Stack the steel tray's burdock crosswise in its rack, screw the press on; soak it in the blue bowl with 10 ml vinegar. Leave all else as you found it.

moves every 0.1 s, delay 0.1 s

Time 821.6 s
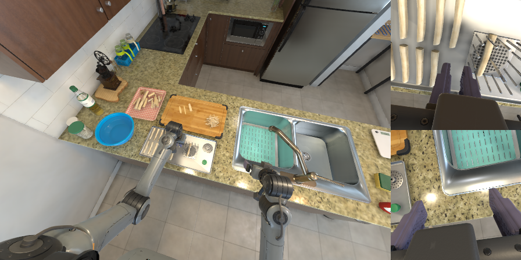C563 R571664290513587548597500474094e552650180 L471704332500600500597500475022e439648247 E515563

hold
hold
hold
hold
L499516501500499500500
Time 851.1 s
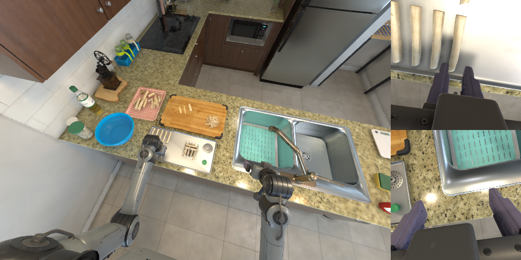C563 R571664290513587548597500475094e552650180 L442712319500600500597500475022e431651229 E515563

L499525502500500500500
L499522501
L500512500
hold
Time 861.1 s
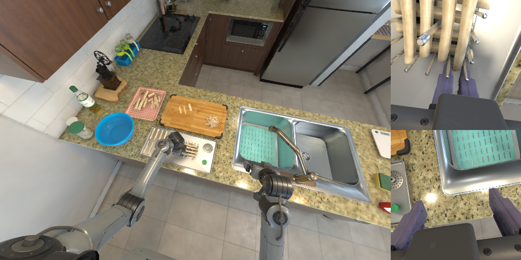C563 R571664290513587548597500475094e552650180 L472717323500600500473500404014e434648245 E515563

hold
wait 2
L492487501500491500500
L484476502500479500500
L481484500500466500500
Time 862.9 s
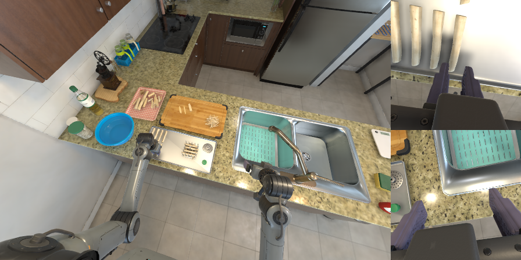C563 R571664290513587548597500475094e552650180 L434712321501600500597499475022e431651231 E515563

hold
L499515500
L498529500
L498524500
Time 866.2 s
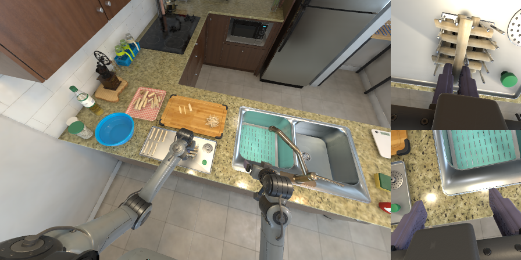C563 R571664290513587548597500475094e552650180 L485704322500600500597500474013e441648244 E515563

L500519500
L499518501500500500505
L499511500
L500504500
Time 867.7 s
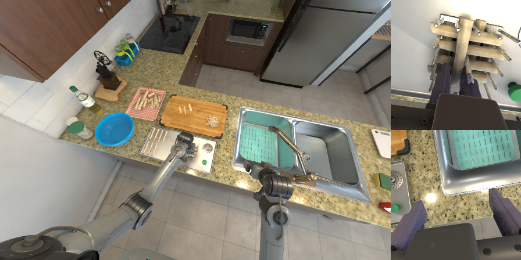C563 R571664290513587548597500475094e552650180 L485712322500600500597500475018e442648244 E515563

L476465510
L457488517
L447500521
L446505522500500500504
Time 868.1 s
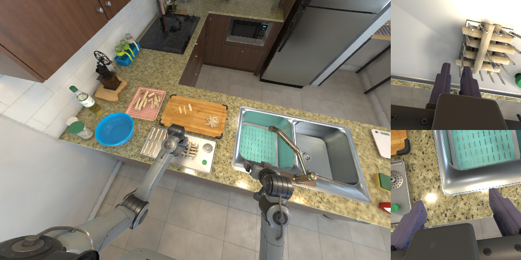C563 R571664290513587548597500475094e552650180 L472700328500600500597500475018e438648244 E515563

L448512521
L450518520
L452524519
L456526517
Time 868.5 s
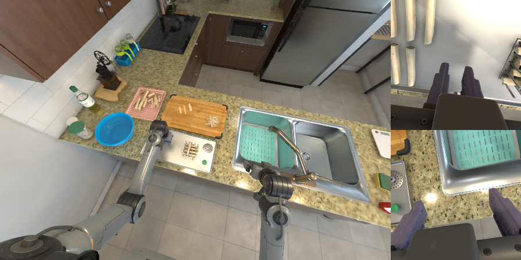C563 R571664290513587548597500475094e552650180 L449707337500600500597500475022e435648247 E515563

L473516511
hold
hold
hold
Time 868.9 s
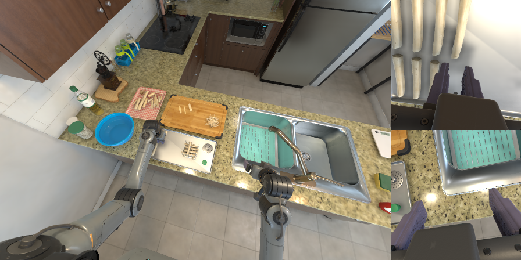C563 R571664290513587548597500475094e552650180 L439712341500600500597500475022e432647251 E515563

L498515500
L497529501
L499524500
L500511500
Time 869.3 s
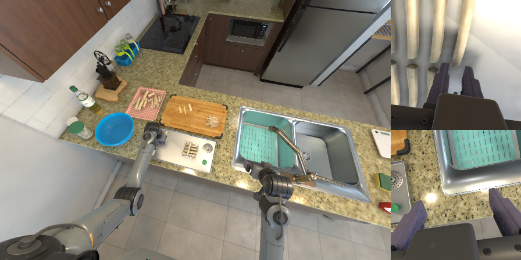C563 R571664290513587548597500474094e552650180 L439720341500600500597500475022e432646252 E515563

L500504500
hold
hold
L500500500500500500489
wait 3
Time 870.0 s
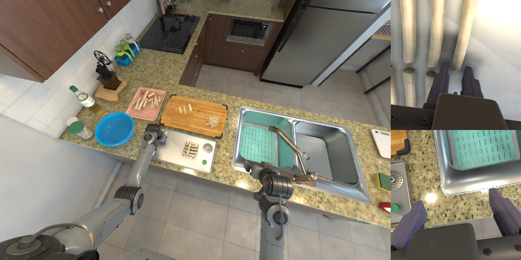C563 R571664290513587548597500475094e552650180 L439722341500600500597500475022e432646253 E515563

hold
hold
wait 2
L512480493
L525461484
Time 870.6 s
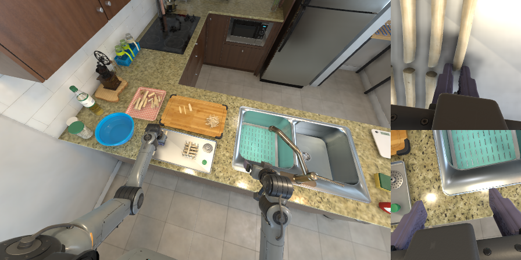C563 R571664290513587548597500475094e552650180 L439722341500600500597500475013e432646253 E515563

L536463475
L543472469
L548479466
L550484465
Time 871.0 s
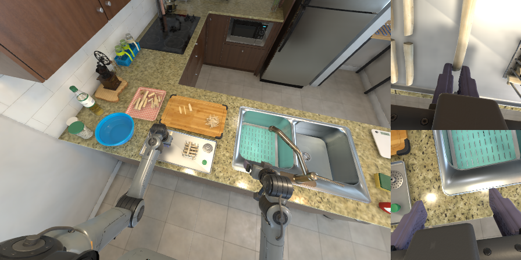C563 R571664290513587548597500475094e552650180 L453707331500600501597500475013e434649242 E515563

L551492465
L548500467
L529502479
L509500493
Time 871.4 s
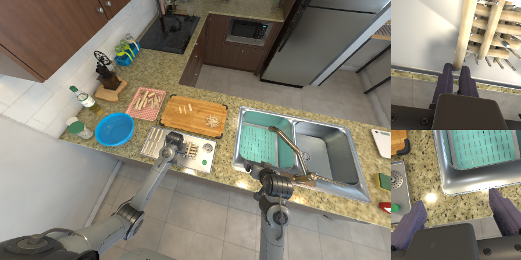C563 R571664290513587548597500474094e552650180 L475703316500600501597500475013e434650235 E515563

hold
hold
L500503501
L500506502
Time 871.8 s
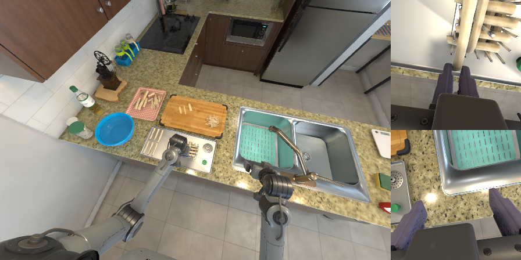C563 R571664290513587548597500475094e552650180 L478703314500600500597500475013e434650234 E515563

L501512501
L501517500
L500520500
L500519500500500500505
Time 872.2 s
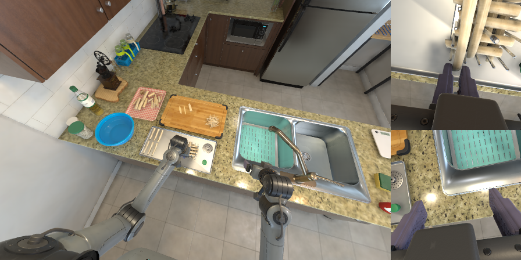C563 R571664290513587548597500475094e552650180 L478708314500600500597500475013e435650235 E515563

L500511500
hold
hold
L500500500
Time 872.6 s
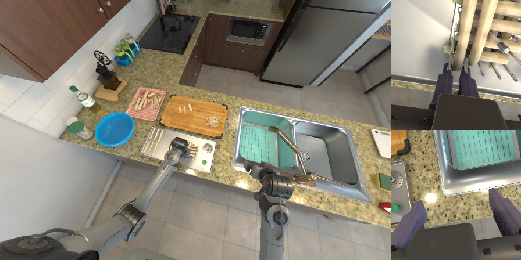C563 R571664290513587548597500475094e552650180 L478713314500600500597500475018e436650235 E515563

hold
hold
L494476496
L485456492
L466468499
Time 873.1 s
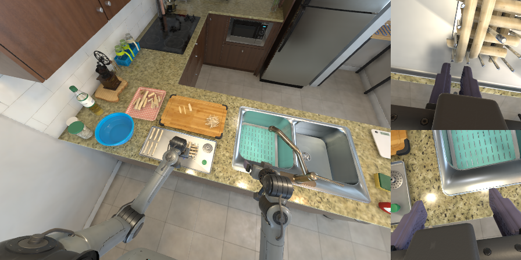C563 R571664290513587548597500475094e552650180 L476706313500600500597500475018e435650234 E515563

L449491509
L440500514
L439501514
L439502514
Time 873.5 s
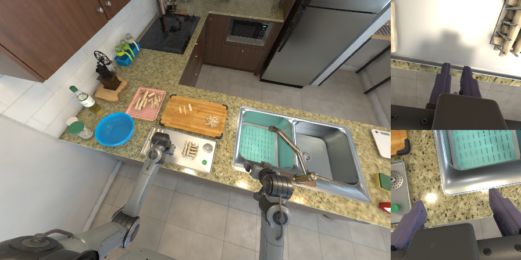C563 R571664290513587548597500475094e552650180 L453701317500600500597500475018e431651229 E515563

L441507514500500500504
L450522512
L462534509
L480525505
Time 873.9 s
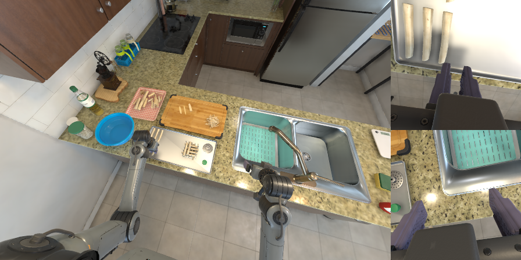C563 R571664290513587548597500475094e552650180 L428710323501600500597499475018e431651232 E515563

L494509502
hold
hold
hold
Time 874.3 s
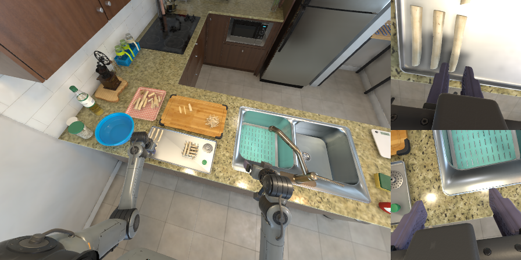C563 R571664290513587548597500475094e552650180 L426713323501600500597499475022e430651233 E515563

hold
L499514501
L497527501
L498522500
L500511500
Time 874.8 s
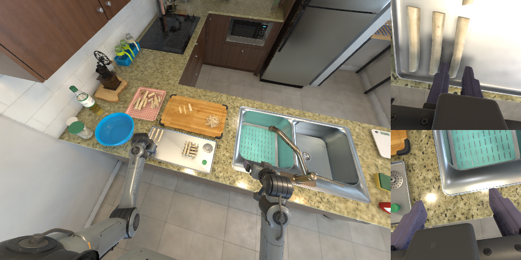C563 R571664290513587548597500475094e552650180 L426719323500600500597500475022e430650234 E515563

L500504500
hold
L500500500
L500500500500500500489
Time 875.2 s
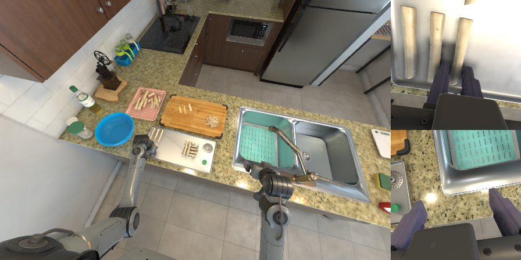C563 R571664290513587548597500475094e552650180 L425722323500600500597500475022e430650234 E515563

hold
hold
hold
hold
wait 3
